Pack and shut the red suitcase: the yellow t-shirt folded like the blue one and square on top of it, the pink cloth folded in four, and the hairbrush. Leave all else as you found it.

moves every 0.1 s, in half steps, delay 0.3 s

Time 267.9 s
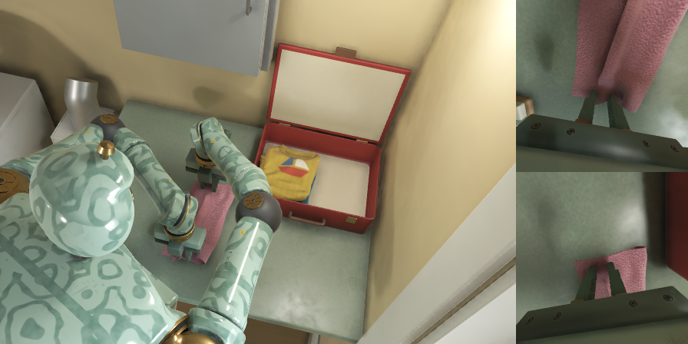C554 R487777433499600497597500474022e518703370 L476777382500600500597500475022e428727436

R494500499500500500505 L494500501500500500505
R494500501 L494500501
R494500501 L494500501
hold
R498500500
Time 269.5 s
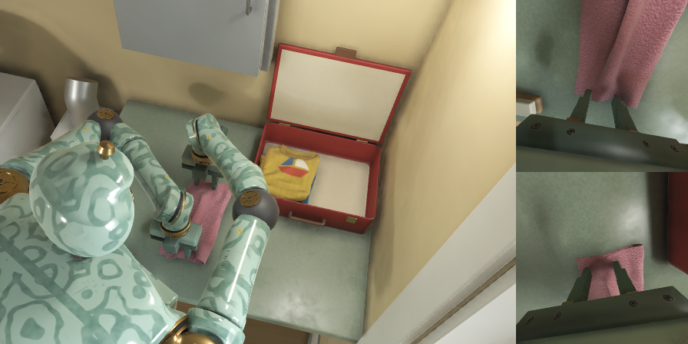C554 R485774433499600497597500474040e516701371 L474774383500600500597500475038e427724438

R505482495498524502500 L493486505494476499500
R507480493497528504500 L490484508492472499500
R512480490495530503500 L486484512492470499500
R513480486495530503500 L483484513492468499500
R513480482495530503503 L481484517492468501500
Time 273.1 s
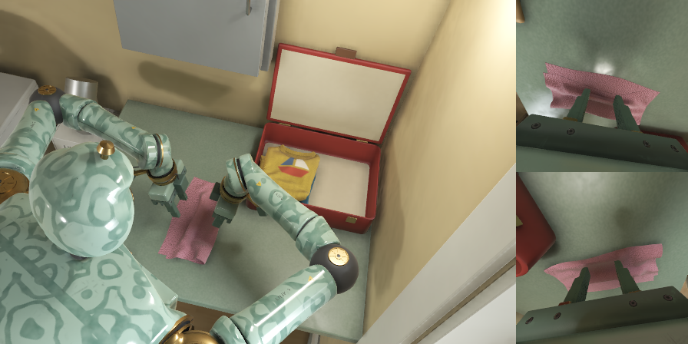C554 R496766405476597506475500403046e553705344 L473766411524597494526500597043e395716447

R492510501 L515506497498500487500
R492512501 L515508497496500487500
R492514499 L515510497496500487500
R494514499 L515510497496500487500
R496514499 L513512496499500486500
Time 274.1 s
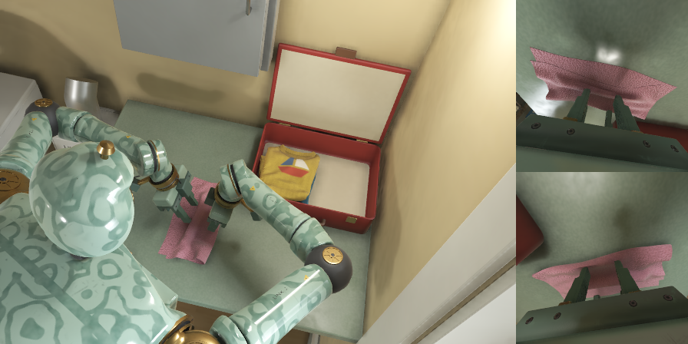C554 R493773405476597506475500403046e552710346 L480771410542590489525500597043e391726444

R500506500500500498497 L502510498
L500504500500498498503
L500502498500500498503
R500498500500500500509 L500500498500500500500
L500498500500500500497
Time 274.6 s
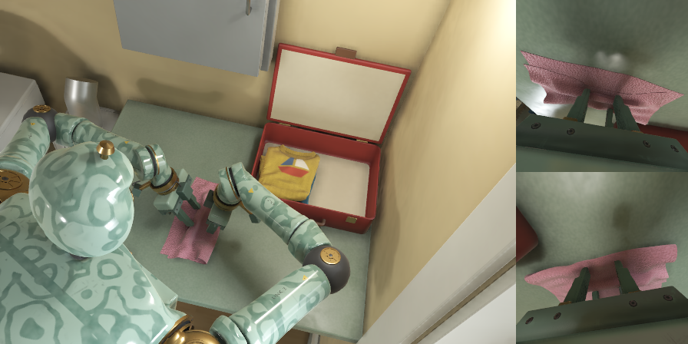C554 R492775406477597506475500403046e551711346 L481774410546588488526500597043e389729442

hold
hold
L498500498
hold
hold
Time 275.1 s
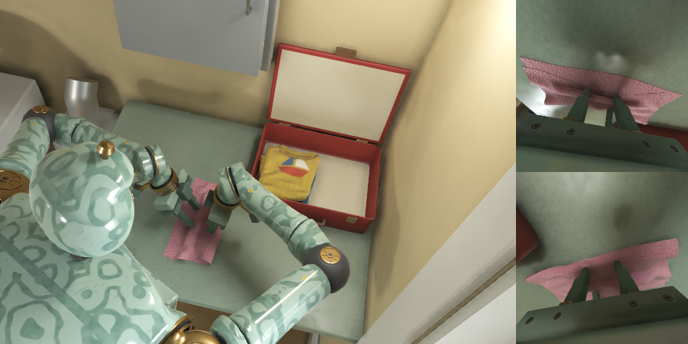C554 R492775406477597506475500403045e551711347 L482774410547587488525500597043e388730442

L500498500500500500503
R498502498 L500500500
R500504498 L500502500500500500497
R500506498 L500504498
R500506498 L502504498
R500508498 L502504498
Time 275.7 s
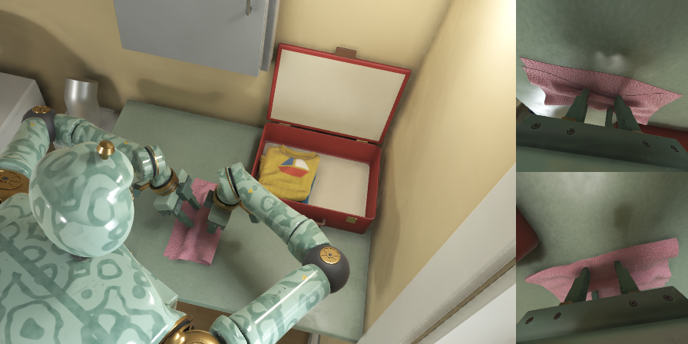C554 R492776406477597506475500403045e551711347 L481775410547587488525500597046e388730442

hold
hold
L500498500500500500503
hold
L500498500500500500497
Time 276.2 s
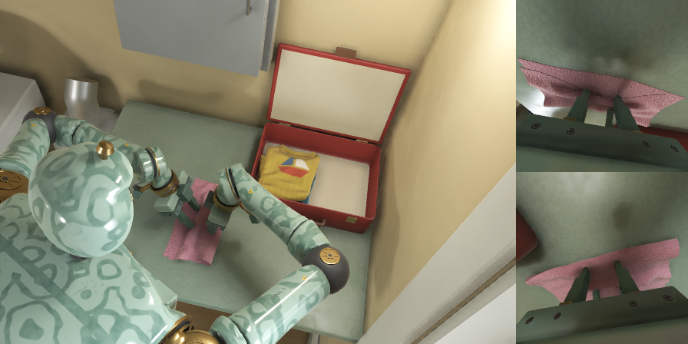C554 R492776406477597506475500403045e551711346 L482776409547587488525500597043e389730442

L500500500
hold
hold
hold
L498494500500500500507
L494488497500500500532
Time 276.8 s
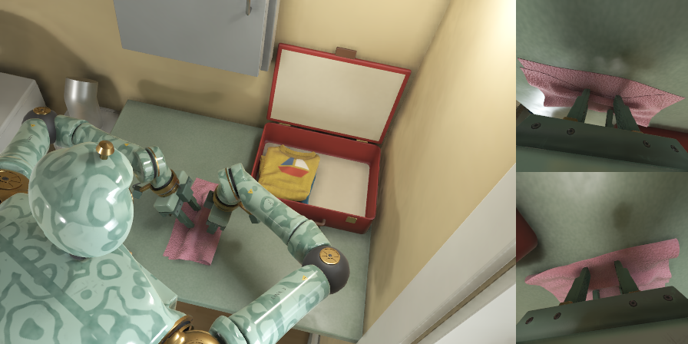C554 R492776406477597506475500403045e551711346 L482776409547587488525500597043e388730442

L494488497
L496492499500500500519
hold
L502498500
L504502499
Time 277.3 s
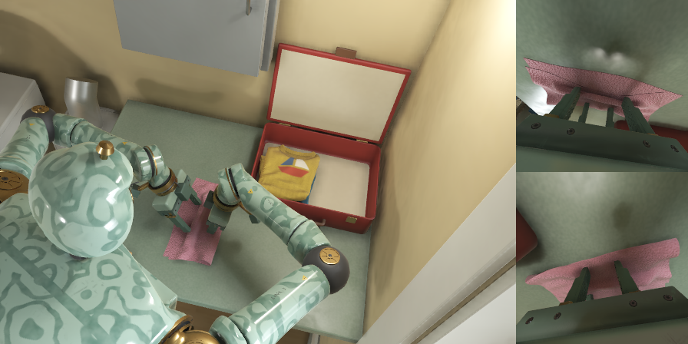C554 R492776406477597506475500403045e551711346 L481774409547587488525500597089e388729442

L507504497
L505508497
L502508498
L502508500
L502506500
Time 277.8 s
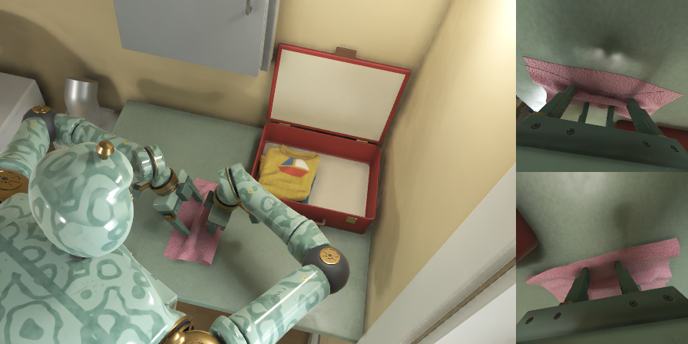C554 R492776406477597506475500403045e551711346 L482774409547587488525500597094e388729442

hold
L500502500
hold
hold
hold
L502496498
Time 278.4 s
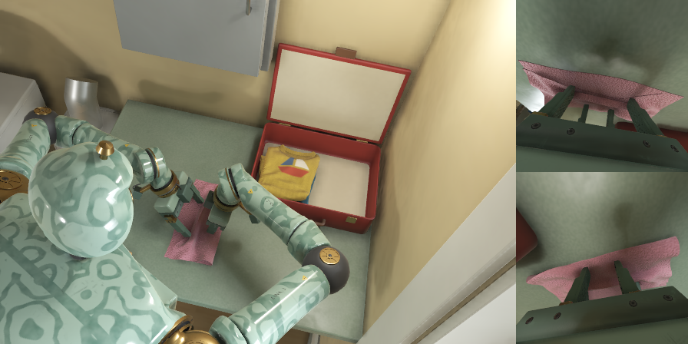C554 R492776406477597506475500403045e551711346 L482776409547587488525499597094e389730442

L504492499498500500500
L509494497498500498500
L511498498499500496500
L509504497
L504508499
hold
L496502499502500502500
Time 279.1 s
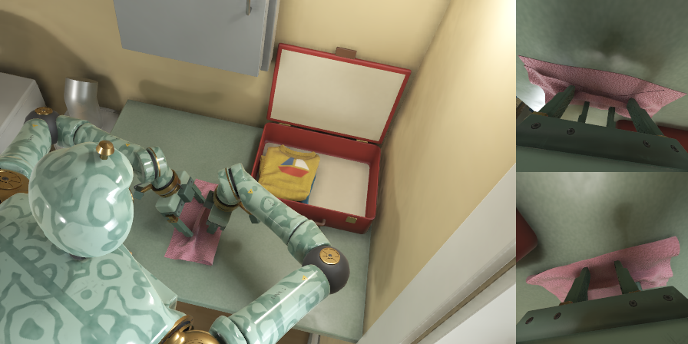C554 R492776406477597506475500403045e551711346 L483775408549586487525500597094e390731442

L492502501501500504500
L490502500501500504500
L489502502501500506500
L489502502501500506500
L489502504501500506500
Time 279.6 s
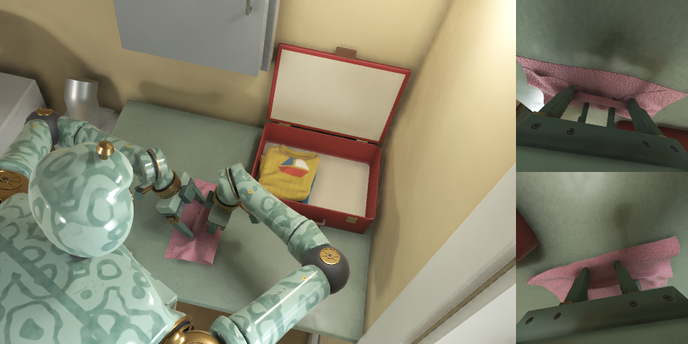C554 R492776406477597506475500403045e551711346 L483776408548587488525499597094e390731442

L489502504501500506500
L491502503
L494502501499500504500
L496502501
hold
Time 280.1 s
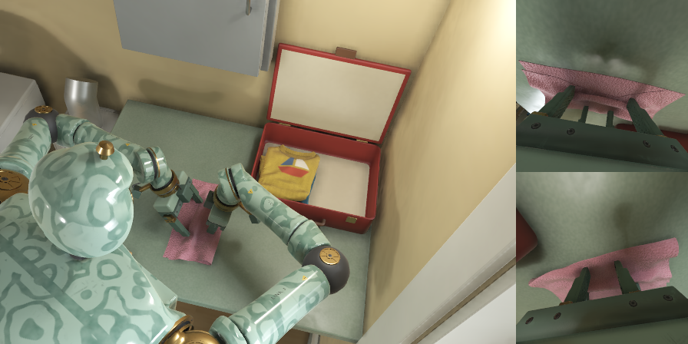C554 R492776406477597506475500403045e551711346 L481776409544589489525499597094e390729442

hold
L496502501500500502500
L494502501501500504500
L492502501
L491502503501498506500
L489502502501498506500
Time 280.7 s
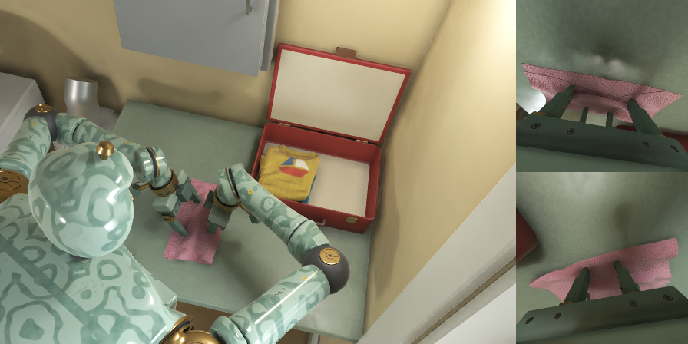C554 R492776406477597506475500403045e551711346 L480776409542590489526500597094e389729443

L489502502501500506500
L489502504501500506500
L489502504501500508500
L489502502501500508500
L489502502501500506500
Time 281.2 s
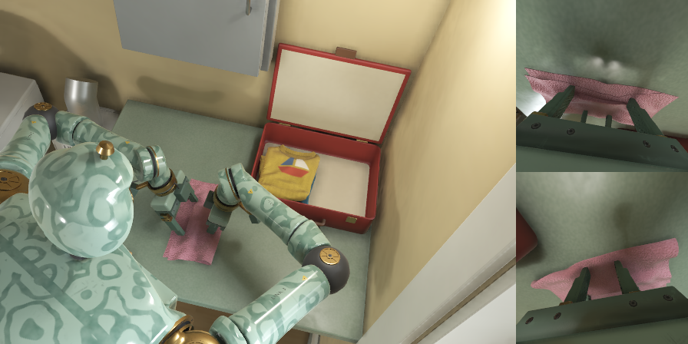C554 R492776406477597506475500403045e551711346 L477776410539592490525500597094e390728443

L492502501501500504500
L494502501501500504500
hold
hold
hold
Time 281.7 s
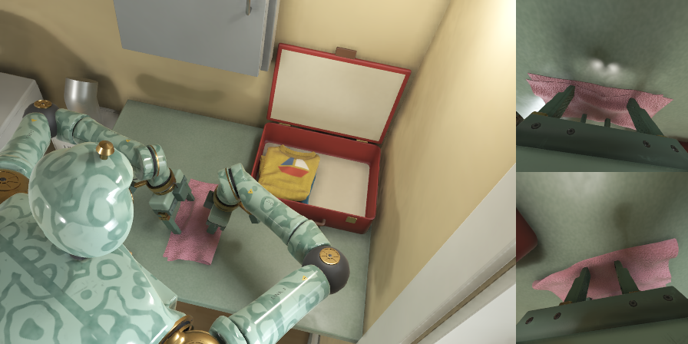C554 R492776406477597506475500403045e551711346 L475776410534594491525500597094e390726444

L498494498500500502497
L498488498501500504490
R502506498 L501486496501500506490
L505488497503500509462
L509492497503500509500e528496503
L509498497501500508500
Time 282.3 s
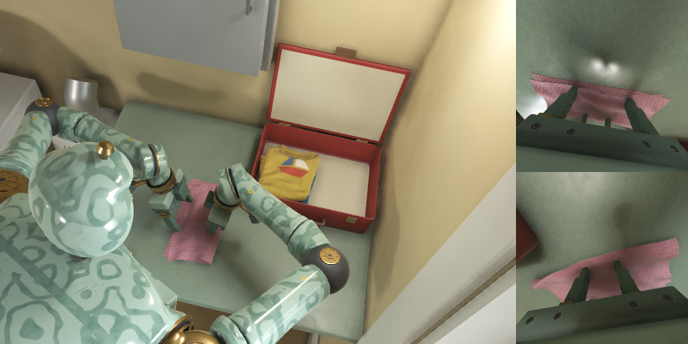C554 R492776406477597506475500403045e551711346 L475774410532595492525500597084e391725444

L509502497
L508506499502500502500
L506510499
L502512498
L500512498
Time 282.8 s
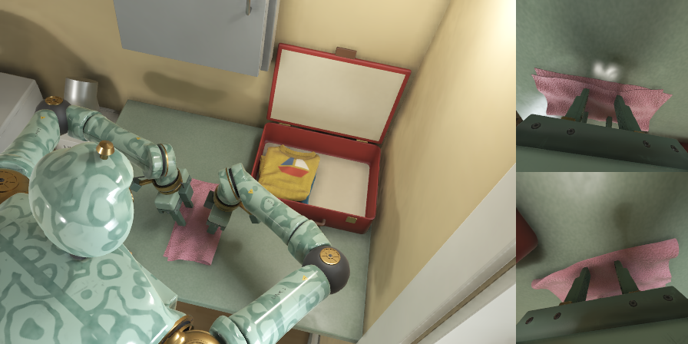C554 R492776406477597506475500403045e551711346 L476773410526596493525500597046e397723445

L500510500
hold
hold
R500504500500500500495 L500504500500500500494
hold
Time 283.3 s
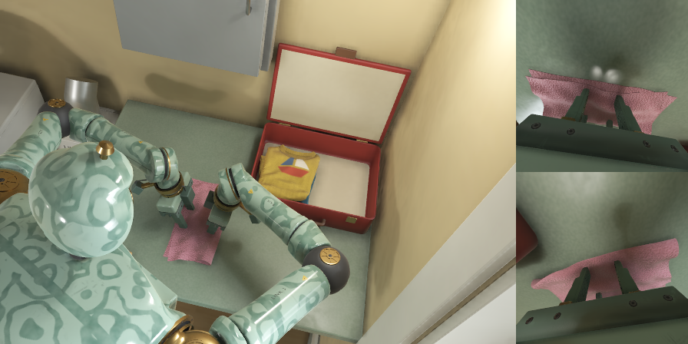C554 R493776406477597506475500403045e551711346 L477776409526596494525500597046e398725444

hold
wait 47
R500504500500500500495 L500504500500500502494
hold
hold
hold
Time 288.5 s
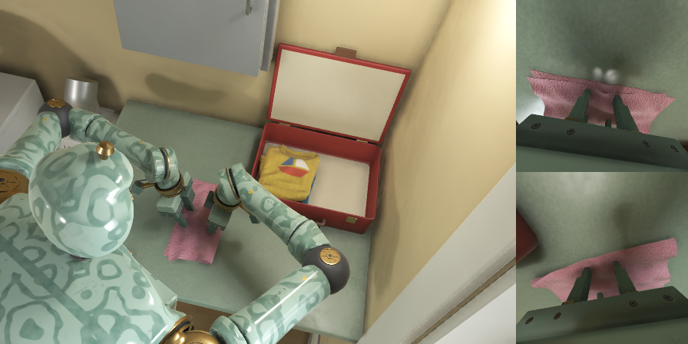C554 R493776406477597506475500403040e551711346 L477776409526596494525500597041e398725444

R500504498500500500495 L498504500500500500495
hold
hold
R500504500500500500495 L498504500500500500495
hold
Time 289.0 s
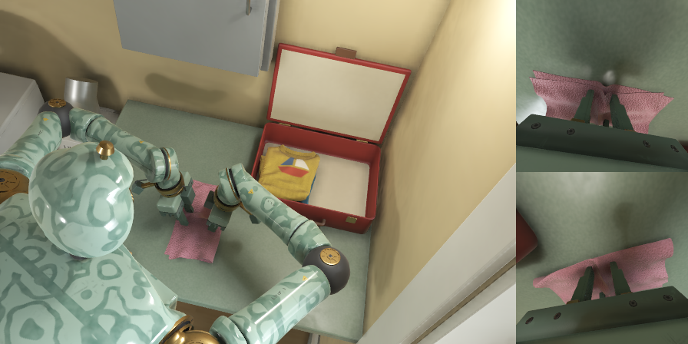C554 R493776405477597506475500403030e551711346 L477776410525597494525500597030e398725444

hold
R500504500500500500494 L498504500500500500495
hold
hold
R500504500500500500495 L498504500500500502494
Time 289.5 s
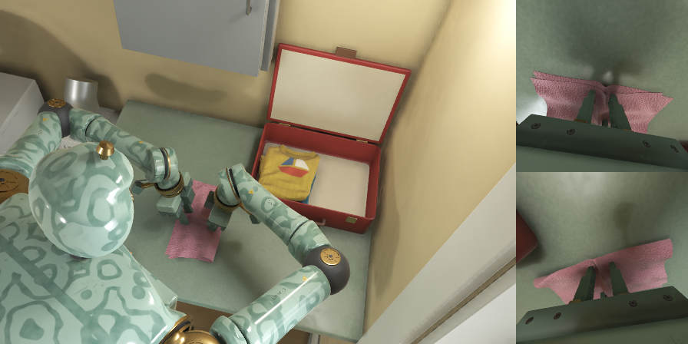C554 R493776405476597506475500403020e551712346 L477776409525597494525500597020e398725444

hold
hold
R500504500500500500495 L498504500500500500495
hold
hold
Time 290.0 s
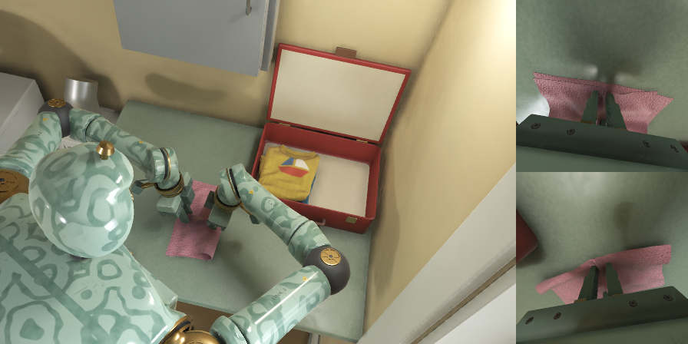C554 R493776405476597506475500403015e551712346 L477776409525597494525500597015e398725444

R500504498500500500497 L500504500500500500497
R500504498500500500497
R498504498500500500497 L498504502
hold
R500504500500500500505
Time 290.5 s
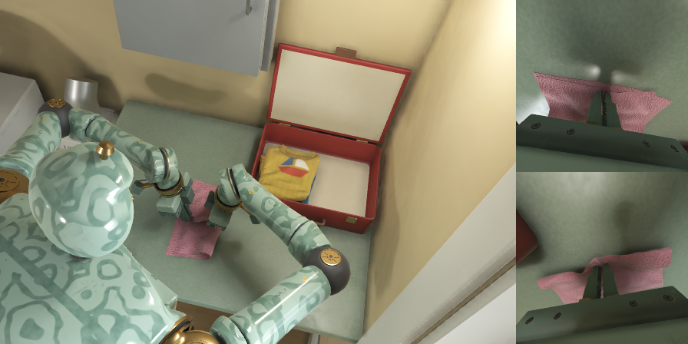C554 R493776405476597506475500403006e551712346 L477776409526596494525500597005e398725444

R500504500498500500495 L500504500500500502495
hold
L498504500500500500500
L498504500
hold
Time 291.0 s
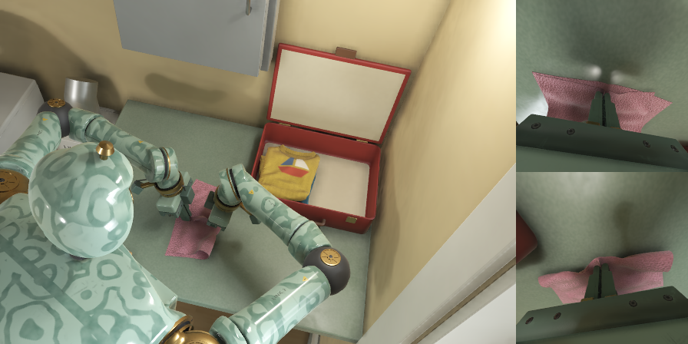C554 R493776405476597506475500403002e551712346 L477776410525597494525500597002e398725444

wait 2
L500498502
L499492504
L501490506
L501492508
L500498510
L500504510
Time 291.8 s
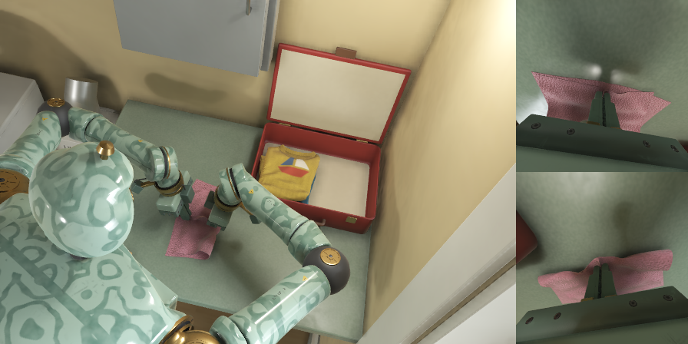C554 R493776405476597506475500403002e551712346 L477775410525597494525500597002e398724445

L501508506
L501508504500500500510
L502504502500500500508
L500502500
hold
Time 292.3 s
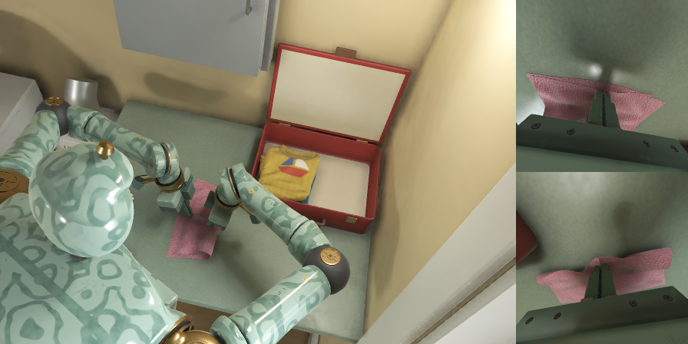C554 R493776405476597506475500403002e551711346 L477775412525597494525500597002e397724445

L500500498500500500509
hold
hold
hold
L500500500500500500509
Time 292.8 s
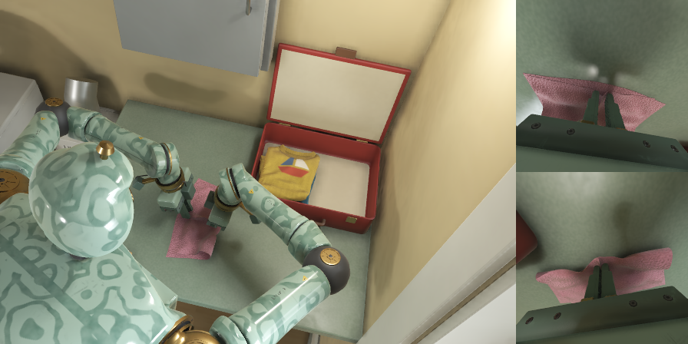C554 R493776405476597506475500403002e551711346 L477776413525597494525500597019e397724445

hold
L500502500500500500509
hold
L498500500500500500509
hold
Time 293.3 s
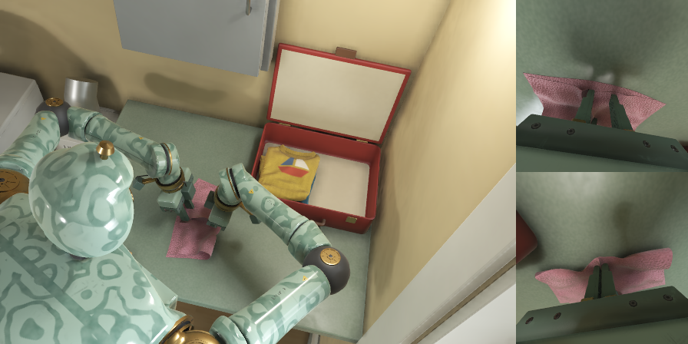C554 R493776405476597506475500403002e551711346 L477776413525597494525500597028e397724445

hold
L500496500
L498490500
L494486499
L490486498502500502500
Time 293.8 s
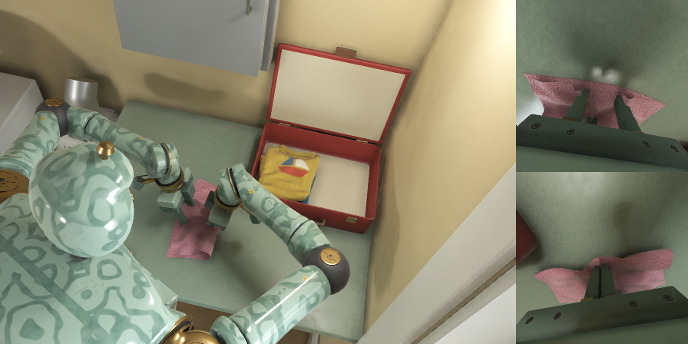C554 R493776405476597506475500403002e551712346 L477776413525597494525500597046e397724445

L489492496501500504500
L489498494501500506500
L491506496501500506500
L494508497
L498506498
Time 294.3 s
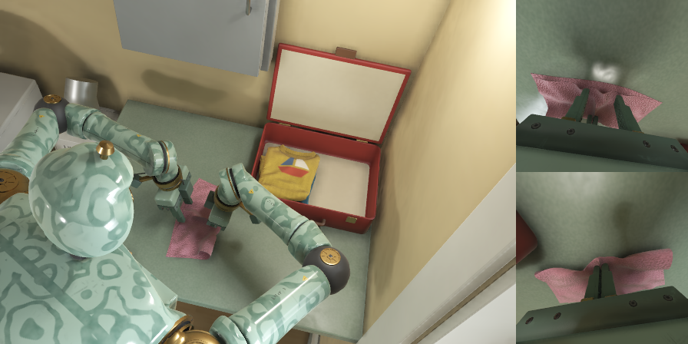C554 R493776405476597506475500403002e551711346 L475773412524597494525500597046e396722445

hold
hold
hold
L502504500499500496500
L504508503497500491500
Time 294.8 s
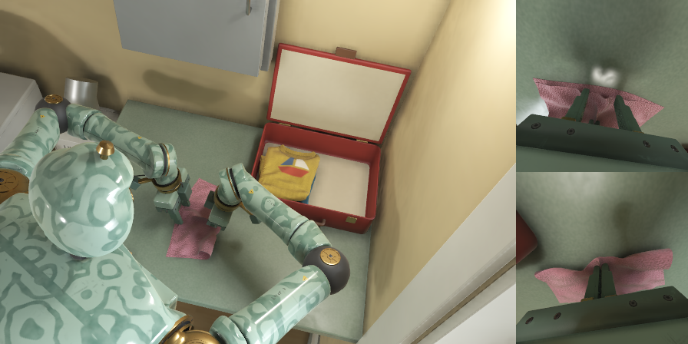C554 R493776405476597506475500403002e551711346 L474775411521598495525500597046e397722445

L502508502497500491500
L502508500499500494500
L500508498
hold
L500506500
hold
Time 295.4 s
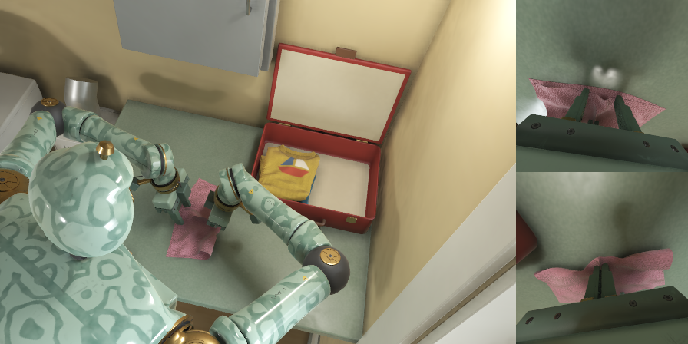C554 R493776405476597506475500403002e551711346 L475776412526596493525500597046e394725444

hold
L500506500500500500495
hold
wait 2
L500506498498500502495
hold
